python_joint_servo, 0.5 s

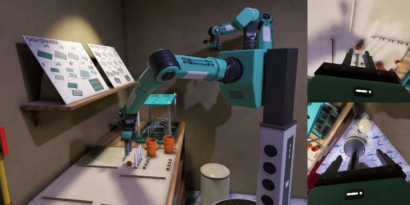R joints 162 37 -132 120 -39 79 -123, 399 -178 525, 0 0 -100, 0 -100 0, 110. L joints 12 99 -50 103 86 -48 50, 374 635 83, 6 4 -100, 62 -78 0, 37. Torso joints 700. Base. Camera -530 1232 546, 74 -64 -19, -66 -75 -4
right.servo_j([2.830, 0.646, -2.296, 2.100, -0.673, 1.379, -2.154])
right.gripper.move(0.110)
left.servo_j([0.205, 1.721, -0.878, 1.804, 1.497, -0.836, 0.872])
left.gripper.move(0.037)
torso.move(0.700)
base.move(0.000, 0.000, 0.000)

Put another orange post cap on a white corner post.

right.servo_j([2.829, 0.645, -2.295, 2.099, -0.673, 1.379, -2.154])
left.servo_j([0.195, 1.685, -0.881, 1.781, 1.466, -0.829, 0.882])
